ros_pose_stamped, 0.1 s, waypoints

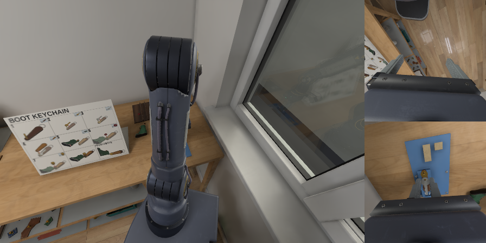R 95 -477 77, 0 0 -100, 90 44 0, 21. L 391 213 452, 0 0 -100, 0 100 0, 110. Base. Head -77 51. Camera -12 -75 701, 14 -62 -77, -98 -22 0
right_pose: {position: {x: 0.0954, y: -0.4767, z: 0.0768}, orientation: {x: 0.531, y: 0.848, z: 0.000, w: 0.002}}
right_gripper: {position: 0.0215}
left_pose: {position: {x: 0.3912, y: 0.2131, z: 0.4521}, orientation: {x: 0.000, y: -1.000, z: 0.000, w: 0.001}}
left_gripper: {position: 0.1100}
base: {forward: 0.0000, left: 0.0000, turn_left: 0.000}
head: {pan: -1.351, tilt: 0.884}

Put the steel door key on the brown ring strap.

right_pose: {position: {x: 0.0913, y: -0.4742, z: 0.0629}, orientation: {x: 0.508, y: 0.861, z: 0.000, w: 0.002}}
right_gripper: {position: 0.0157}
left_pose: {position: {x: 0.3913, y: 0.2125, z: 0.4523}, orientation: {x: 0.000, y: -1.000, z: 0.000, w: 0.001}}
base: {forward: 0.0001, left: -0.0002, turn_left: 0.001}
head: {pan: -1.336, tilt: 0.880}
